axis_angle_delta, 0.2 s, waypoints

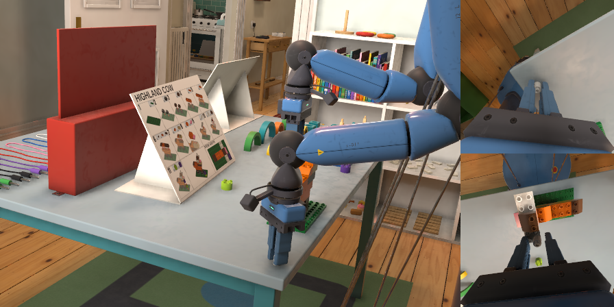R 364 -35 165, -3 0 -100, -5 100 0, 33. L 266 272 20, 0 0 -100, 79 -61 0, 14. Base. Camera -66 1207 520, 42 -86 -29, -89 -46 7

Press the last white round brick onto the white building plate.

right position: 0.0 0.0 0.0; rotation: 0.98 -0.19 0.07 0.1
left position: 0.0 0.0 0.0; gripper: 0.0
base: 0.0 0.0 0.0
